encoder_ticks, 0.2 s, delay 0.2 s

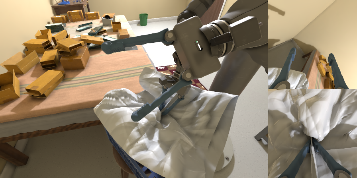R joints 37 -6 -90 78 43 -80 69, 375 232 656, 30 29 -91, 70 -71 0, 2. L joints -15 30 10 140 16 -73 -78, 497 424 983, 90 31 -31, 44 -60 67, 124. Camera 450 609 1134, 11 -73 -67, -99 -11 -4
2474,1975,1030,2938,2534,1134,2828,2,1879,2388,2159,3640,2225,1214,1163,124

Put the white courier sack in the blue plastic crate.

2472,1976,1030,2938,2531,1133,2834,42,1879,2388,2159,3639,2226,1214,1163,124
